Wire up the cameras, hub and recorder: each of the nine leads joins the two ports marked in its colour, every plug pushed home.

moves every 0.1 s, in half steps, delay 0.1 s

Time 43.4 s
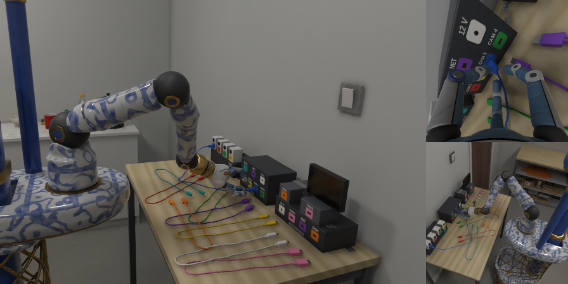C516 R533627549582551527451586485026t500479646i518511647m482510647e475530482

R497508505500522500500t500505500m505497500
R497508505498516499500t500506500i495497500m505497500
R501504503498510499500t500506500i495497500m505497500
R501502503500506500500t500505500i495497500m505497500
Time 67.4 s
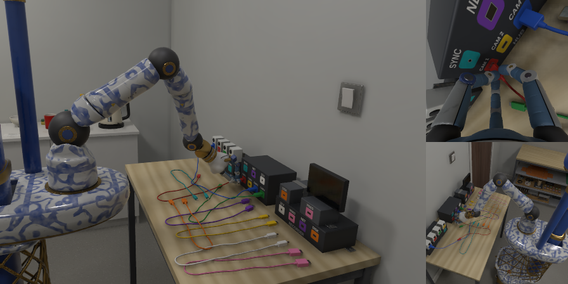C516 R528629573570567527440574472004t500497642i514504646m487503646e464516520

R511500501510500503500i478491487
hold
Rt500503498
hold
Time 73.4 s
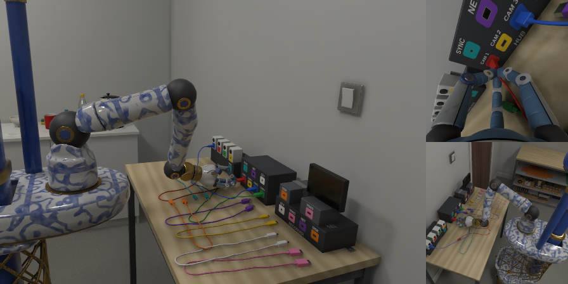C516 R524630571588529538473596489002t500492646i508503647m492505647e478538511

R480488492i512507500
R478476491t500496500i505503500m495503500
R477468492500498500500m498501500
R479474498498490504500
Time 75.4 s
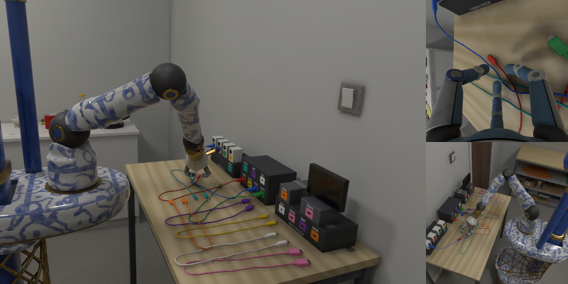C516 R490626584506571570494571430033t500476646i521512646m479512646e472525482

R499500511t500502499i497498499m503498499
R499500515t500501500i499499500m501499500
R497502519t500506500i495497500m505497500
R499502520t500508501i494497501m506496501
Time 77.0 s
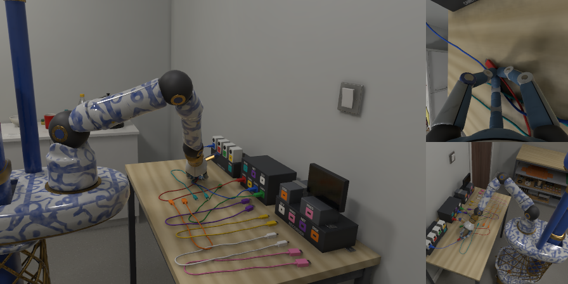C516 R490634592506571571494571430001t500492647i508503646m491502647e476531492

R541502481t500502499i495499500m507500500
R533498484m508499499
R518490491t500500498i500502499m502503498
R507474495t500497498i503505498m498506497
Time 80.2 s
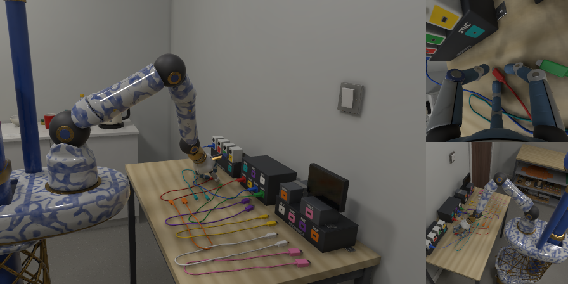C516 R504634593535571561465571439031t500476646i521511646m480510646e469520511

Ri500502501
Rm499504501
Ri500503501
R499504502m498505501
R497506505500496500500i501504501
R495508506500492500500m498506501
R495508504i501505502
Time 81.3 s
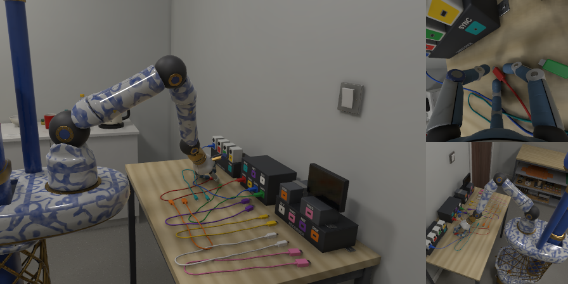C516 R503634593533570563467571438025t500478646i520508646m484508645e470521511

Rt500503499i495500499m503500500
Rt500504497i491499495m508499496
R501506503t500507494i485497491m513497492
Rt500508495i485496492m514496492
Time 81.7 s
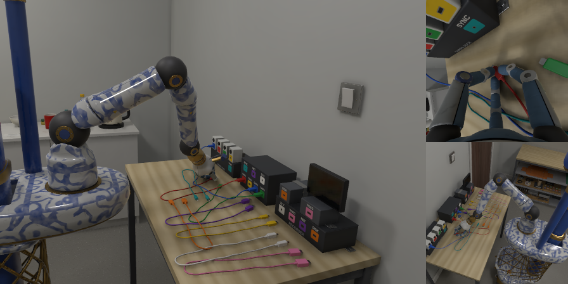C516 R503635593533570563467571438011t500487646i514503646m487503645e471522511

hold
R500498500m513498493
R501490498t500502499i486498493
R501476498
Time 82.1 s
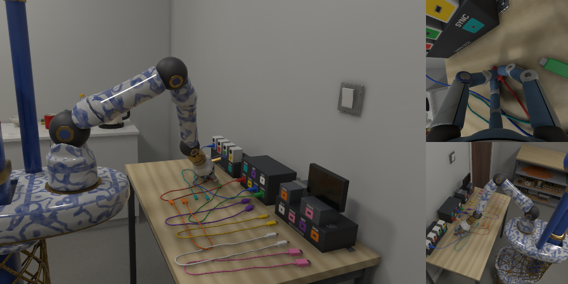C516 R503635594533571563467571438005t500493642i513502644m488501644e470522511

R500464500
R499462502
R499468502
R498482499m514498493
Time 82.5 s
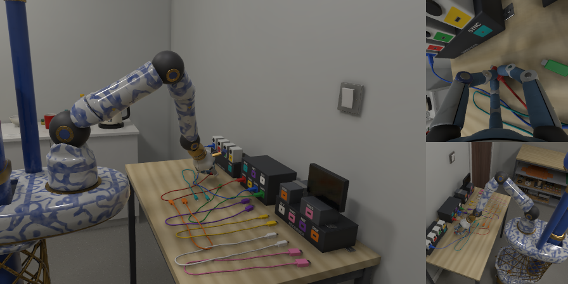C516 R503629594533571563467571438005t500493642i513502644m488501644e468517509

hold
Rt500501499i485498492
hold
R501498503t500501500
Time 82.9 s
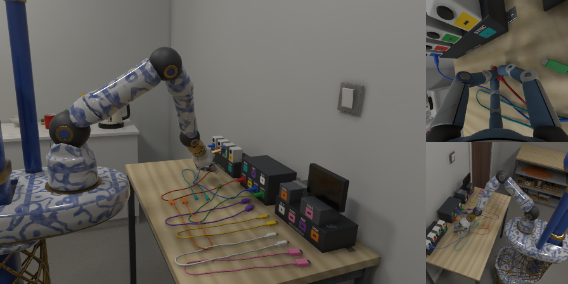C516 R503627594533571563467571438005t500493642i513502644m488502644e467516509

R496490512500506500500i485498493e483486527
R492478525501516498500
R481464553503530499500
R473456578503544499500t500501499
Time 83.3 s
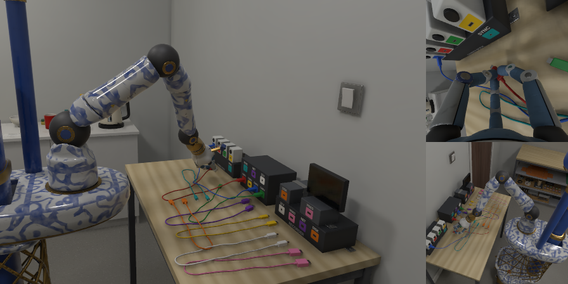C516 R503625596536570561464571440005t500493642i513502644m488502644e463513514

R468458592502552496500
R467464593503552495500
R472468589502552496500
R479476588502548496500
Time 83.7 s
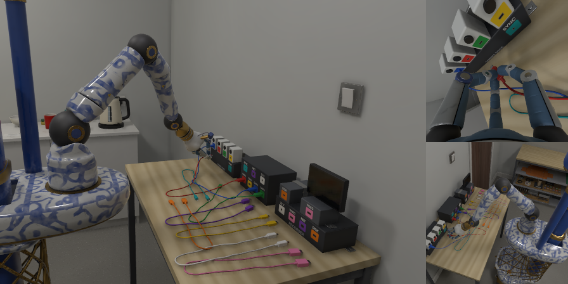C516 R497617614556569546447572456005t500493642i513502644m488502644e441507541

R489488582502538496500
R512504556501524498500e483546550
R530512534500510500500i485499492e506538528
R529510518t500501500m514498493
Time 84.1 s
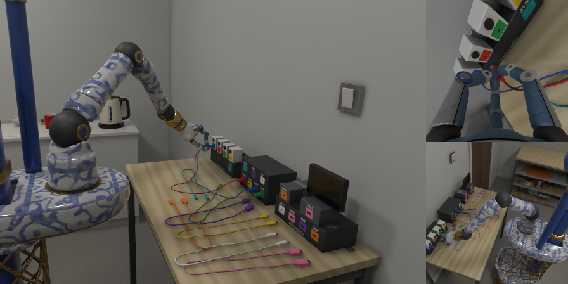C516 R496615629567568529438574473005t500493642i513502644m488502644e428514558

R520506508
R511502506
R505500503
hold
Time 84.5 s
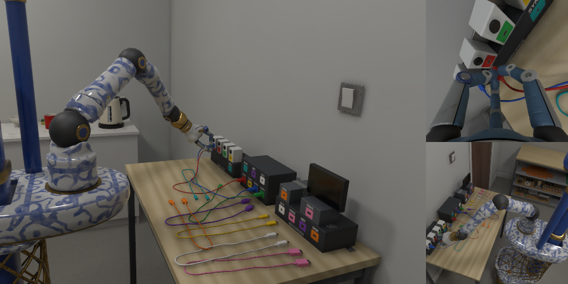C516 R501617632568568529437573474005t500493642i513502644m488502644e431518560

hold
hold
R504500500i484498493
R510504503
R512504504
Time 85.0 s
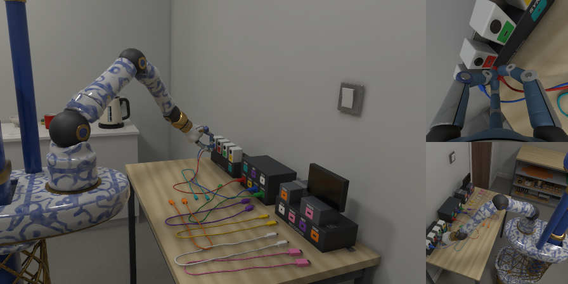C516 R502617632568568529438574474005t500493642i513502644m488502644e431519560

R513502505
R512502504
R511502506m514499493
R511498506i484498492
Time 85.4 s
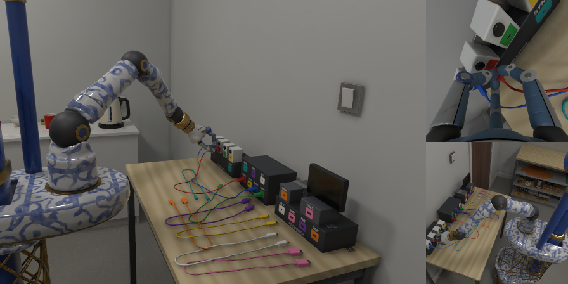C516 R504618633568568529437574474005t500493642i513502645m488502644e433520560

R513498505
R512500504m515497493
Rt500501499i487495493m513496493
hold
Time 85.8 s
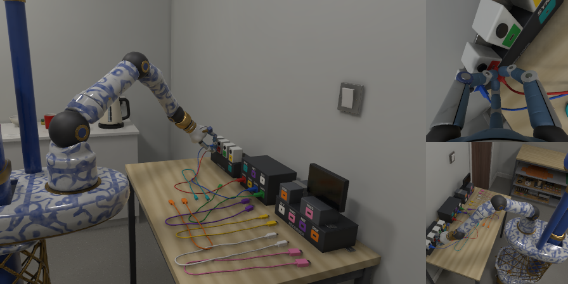C516 R505617634568568529437573474005t500494642i512504644m488504644e434521560

hold
R512500502t500504498i482493490m517493490
R515500501i481492489m518493490
Rt500504498
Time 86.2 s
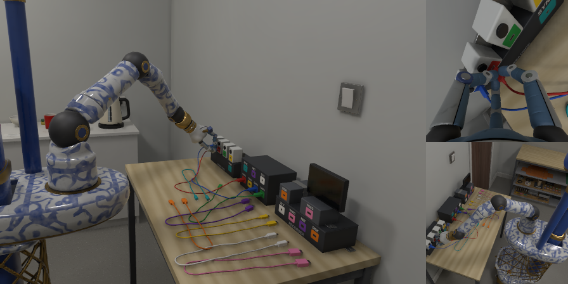C516 R505617634568568529437573474005t500495641i512504644m488503644e434521560

Rm518493490
hold
hold
R507502499t500501499i483494490m517494491
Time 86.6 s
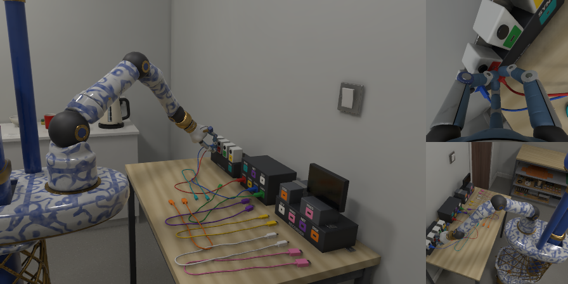C516 R505617633567568529437573474004t500496641i512504644m488503643e434521560

R502502496i484494491m516495492
R493502496t500500499i484495492m515495493
R483500493i484496492m515496493
R481498493t500501500i485497493m514496493
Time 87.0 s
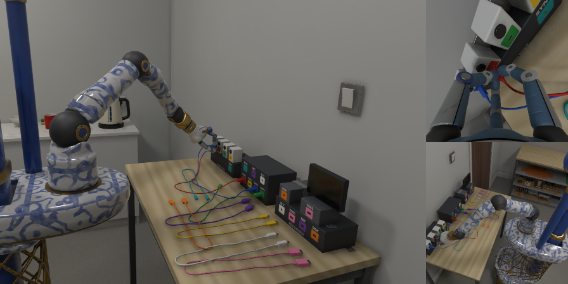C516 R504618633568568529437574474004t500495641i513502644m488503644e433520560

R483498493t500501500i485498493m514497493
hold
Rm514498493
R500498500i485498493
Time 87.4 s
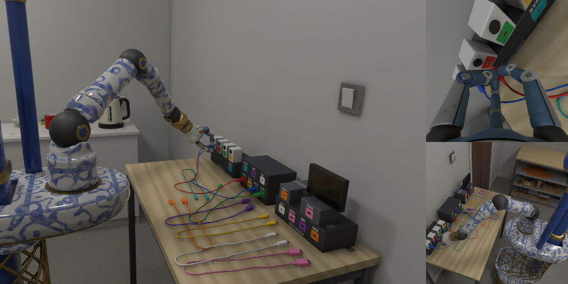C516 R501617632568568529438574474005t500494641i513502644m488502644e431519560

hold
hold
Ri485499493
hold
hold
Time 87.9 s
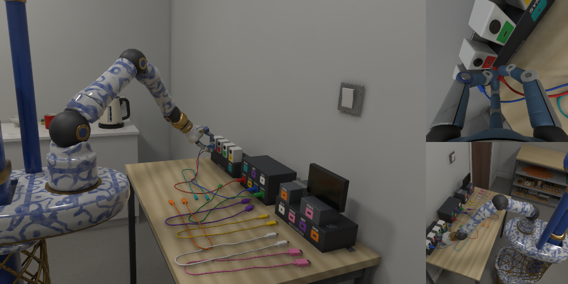C516 R501617632568568529438574474005t500494641i513503644m488502644e431519560

R504500502497500501500
R507502504
R509502505499500502500
R511502506499500502500
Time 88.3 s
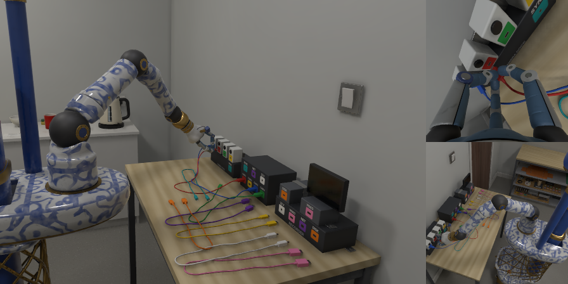C516 R502618632568568528437573473005t500494641i513503644m488502644e432519560

R511500506
R512500504
R512498504
R512500504
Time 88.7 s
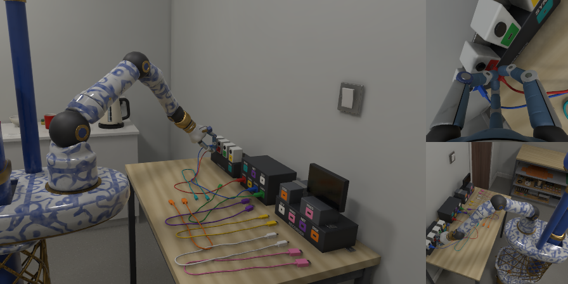C516 R504618633567569527437572473004t500495641i513503644m488503644e434521560

R510502503t500499500
hold
R508500502i486495493m513495494
hold
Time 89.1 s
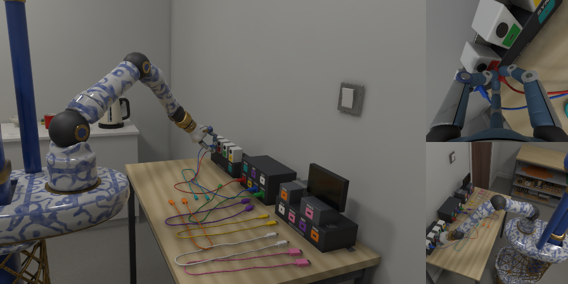C516 R505618634567569527437572473005t500494641i513505645m488504644e435521560

Rt500503499i483493491m515494492
Rt500504498i481492489m518493490
R511502501m518492489
Rt500503498i480492488
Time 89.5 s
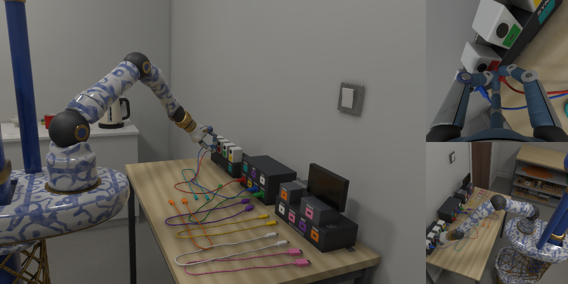C516 R505617634567569527436572473004t500496640i513504644m489504644e435521560

hold
R502502501500500500500i480493489
hold
Ri480494489m518494490
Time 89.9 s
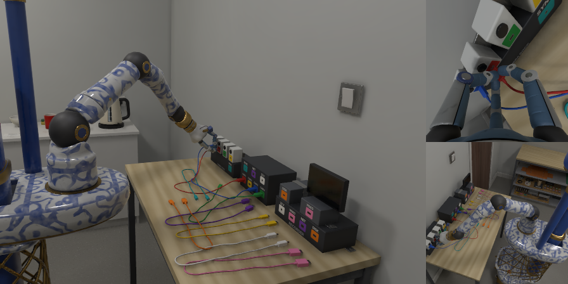C516 R505617633567569527436572473004t500496640i513503644m489503643e435521560

hold
hold
R503500499i483494490m516494491
R500500500t500501499i492498496m508497496
R500500500t500499500i500501500m500501500
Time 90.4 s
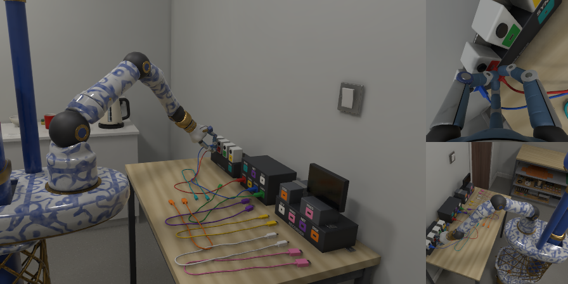C516 R505617633567569527436572473004t500496640i513503644m489503643e434521560

R498500499i501501500m499501500
R498500499501500494500t500498500i501501500m499501500
R498500499504500488500t500497501i501501500m499501500
R496498498506500485500t500496501i502502500m497502500
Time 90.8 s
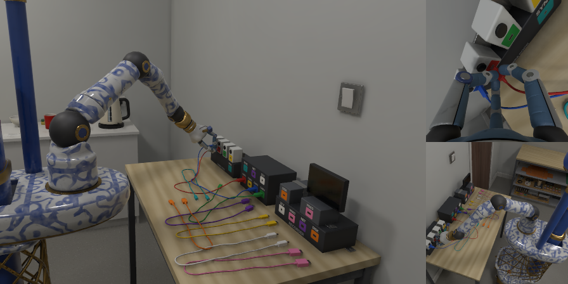C516 R505617633568568528438573473007t500495640i515504645m487504644e433521560

R493496496507500481500t500489504i505506501m494505502
R484492492509500478500t500488504i505506501m494506502
R478490486508500480500t500488504i503505501
R475496487506500488500t500492503i502503501m497503501
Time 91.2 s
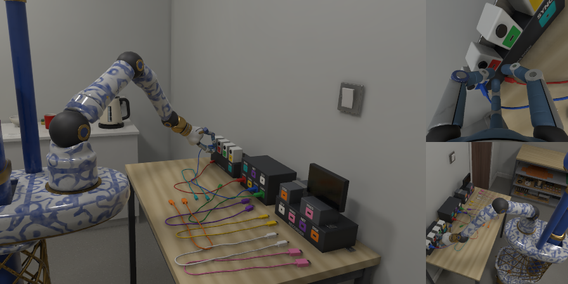C516 R503617632576557531448582477021t500485643i519508645m482508645e427521564

R477502488m498502501
R485504494
hold
Rt500499500i500501500m500501500
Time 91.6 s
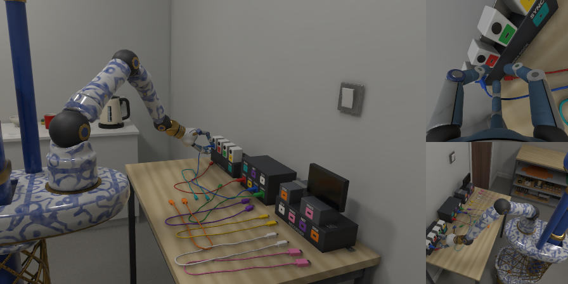C516 R498616630579551533453586479030t500477646i521511646m480511646e424520564

R501500498
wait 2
R498498499
hold
R496500498
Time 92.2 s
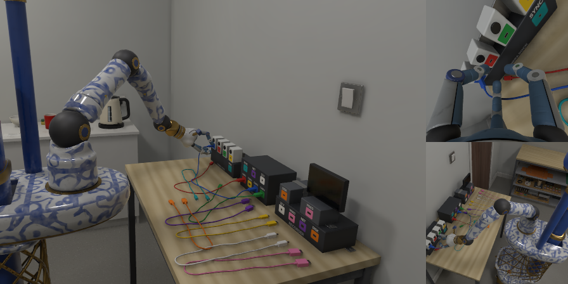C516 R498616630579552533453586479031t500476646i520512646m480512646e424520564

R496500498
R496498498
R493496496
R488496494
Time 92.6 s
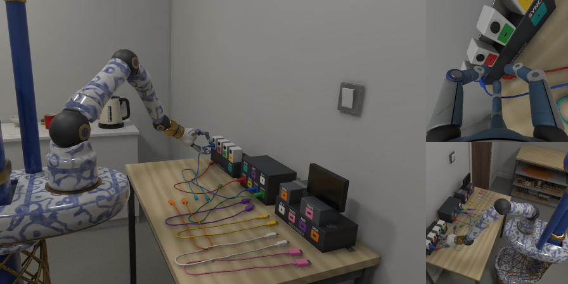C516 R497616630579552533453586479031t500476646i520512646m480512646e423519564

R480492492
R474492489t500502500i498499500m502499500
R475496487499500506500t500501500
R479500484494500515500t500504499i494497498m506496498
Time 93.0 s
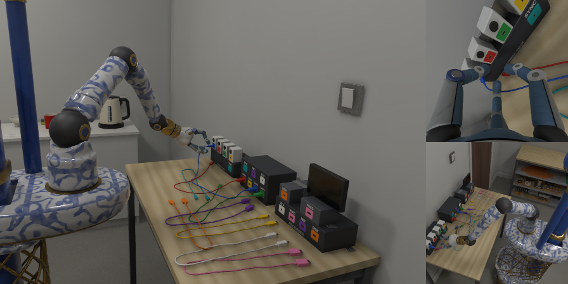C516 R493615628579551533453586479031t500477646i520512646m480512646e422517563

R477502479491500522500t500504500i497498500m503498500
R470504475489500526500i497498500m504498500
R474502480492500525500t500503501i498499501m502499501e498476478
R482502486493500519500t500499500i501500500m500500501
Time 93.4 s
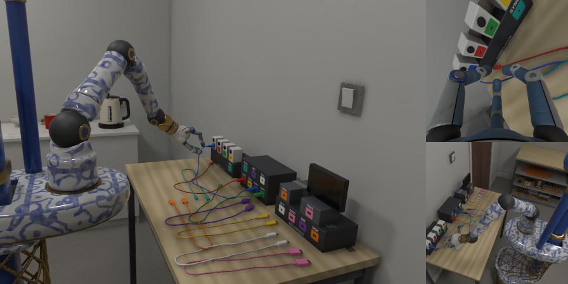C516 R487615624571564530441577475022t500481646i516509646m484509646e421511558

Rt500504499i495497498m505497498
R498500499t500502500i499499500m501499500
Rt500503499i497498499m504498498
Rt500506498i493496497m507496496
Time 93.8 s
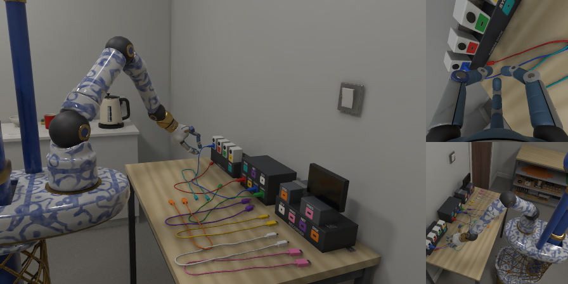C516 R485616622565571527435571472015t500484646i514508645m487507646e421509556

R502500496t500500501i500501500m501500500
R507500483t500502499i497499499m503498499
R515500467t500498502i503502503m497502503
R524498449502500501500t500503501i500500502m501500502
